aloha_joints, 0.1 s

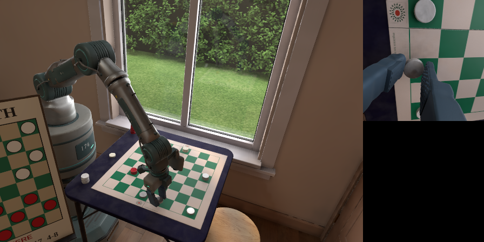R joints 22 54 81 12 47 -11, 641 -209 752, 4 15 -99, 34 93 15, 28. Torso joints 104. Base. Camera 856 -852 1484, -21 84 -50, 96 28 7
[0.389, 0.944, 1.407, 0.209, 0.817, -0.184, 0.31, 0.104, 0.000, 0.000, 0.000]

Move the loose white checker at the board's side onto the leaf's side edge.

[0.348, 0.986, 1.359, 0.188, 0.808, -0.128, 0.21, 0.104, 0.000, 0.000, 0.000]
